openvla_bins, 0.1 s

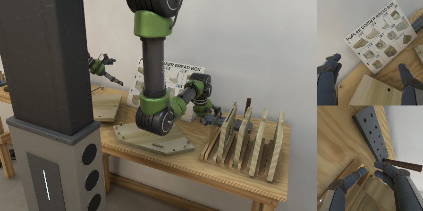R 267 64 1258, 60 48 65, 59 -81 5, 18, tips 0 -18 145, 12 17 147, -12 17 146. L -220 -173 1373, 66 11 74, 37 81 -45, 126, tips 0 75 145, 12 -74 147, -12 -74 147. Base. Camera 654, 2 -91 -42

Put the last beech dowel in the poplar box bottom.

136 126 134 138 150 146 36 128 128 128 128 128 128 128 128 128 128 128 128 128 128 128 255 128 128 128 128 128 128 128 128 128 128 128 128
